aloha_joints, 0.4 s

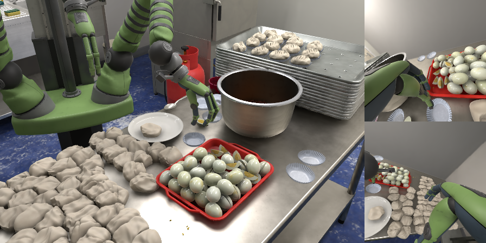R joints -58 22 -9 88 -41 64 59, 514 88 1139, 0 0 -100, 100 0 0, 118, tips 15 -28 141, 23 110 144, 6 110 144. L joints 17 17 21 108 -83 54 105, 653 384 943, 16 4 -99, -58 -80 -13, 25, tips 15 -21 147, 23 -61 144, 6 -61 144. Torso joints 335. Camera 1506 27 1526, -80 28 -53, 34 94 -2
[0.294, 0.305, 0.365, 1.878, -1.457, 0.936, 1.838, 0.21, 0.015, -0.021, 0.147, 0.023, -0.061, 0.144, 0.006, -0.061, 0.144, -1.008, 0.383, -0.158, 1.529, -0.713, 1.124, 1.033, 1.00, 0.015, -0.028, 0.141, 0.023, 0.110, 0.144, 0.006, 0.110, 0.144, 0.335]

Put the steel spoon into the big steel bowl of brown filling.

[0.398, 0.034, 0.344, 2.156, -1.268, 0.690, 1.617, 0.21, 0.015, -0.020, 0.147, 0.023, -0.061, 0.144, 0.006, -0.061, 0.144, -1.008, 0.383, -0.158, 1.529, -0.714, 1.123, 1.033, 1.00, 0.015, -0.028, 0.141, 0.023, 0.110, 0.144, 0.006, 0.110, 0.144, 0.335]
